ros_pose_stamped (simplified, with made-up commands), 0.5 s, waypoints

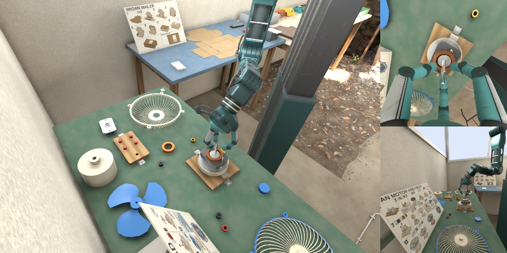R 144 280 919, 3 3 -100, -68 -73 -4, 34, tips 0 -26 153, 21 12 152, -22 12 153. Base. Camera 167 792 1479, 11 -71 -69, -98 -20 5
pose: {position: {x: 0.1443, y: 0.2802, z: 0.9191}, orientation: {x: -0.930, y: 0.367, z: -0.007, w: 0.021}}
gripper: {position: 0.0336}
thumb: {thumb_x: 0.0000, thumb_y: -0.0257, thumb_z: 0.1528}
index: {index_x: 0.0215, index_y: 0.0124, index_z: 0.1522}
middle: {middle_x: -0.0215, middle_y: 0.0124, middle_z: 0.1527}
base: {forward: 0.0000, left: 0.0000, turn_left: 0.000}

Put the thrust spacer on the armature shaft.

pose: {position: {x: 0.1694, y: 0.3228, z: 0.9413}, orientation: {x: -0.944, y: 0.330, z: -0.005, w: 0.019}}
gripper: {position: 0.0340}
thumb: {thumb_x: 0.0000, thumb_y: -0.0258, thumb_z: 0.1528}
index: {index_x: 0.0220, index_y: 0.0124, index_z: 0.1523}
middle: {middle_x: -0.0218, middle_y: 0.0122, middle_z: 0.1527}
base: {forward: -0.0001, left: 0.0000, turn_left: 0.000}
